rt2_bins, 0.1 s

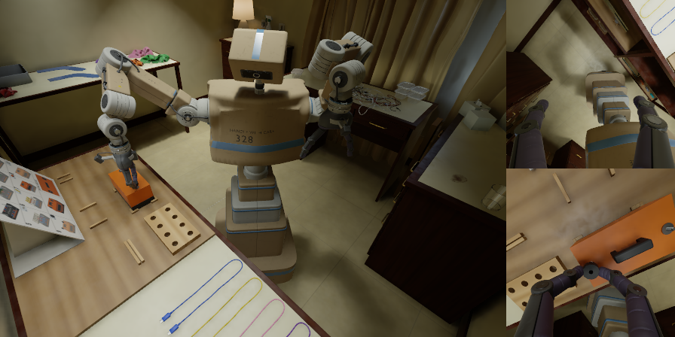R 261 -481 928, 0 0 -100, -99 -17 0, 19, tips 0 -17 146, 0 18 146. L 371 173 1113, 0 0 -100, 0 -100 0, 126, tips 0 75 146, 0 -74 147. Base. Camera 965 -116 1556, -77 8 -64, 9 100 2

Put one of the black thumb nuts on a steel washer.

0 128 128 127 128 128 128 248 128 128 128 128 128 128 128 128 128 128 128 128 0 128 128 128 128 128 128 128 128 128
